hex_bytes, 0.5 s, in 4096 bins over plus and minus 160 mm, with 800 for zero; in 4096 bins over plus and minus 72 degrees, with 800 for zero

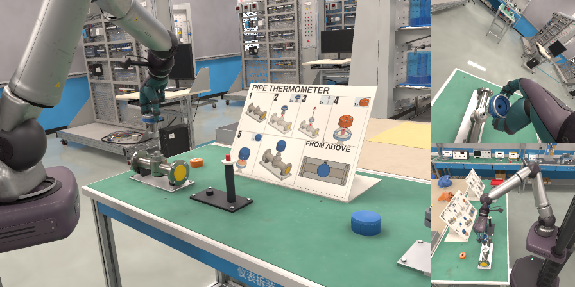R -206 208 1159, 0 100 1, -50 0 87, 52, tips 15 14 124, 24 81 125, 6 80 125, -10 43 56, -22 42 51. Base. Camera 1214, -2 26 97, 100 8 0

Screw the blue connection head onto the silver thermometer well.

7F37E09D78008008009D88117F78078008008008007F17F7800800800800800800800800800
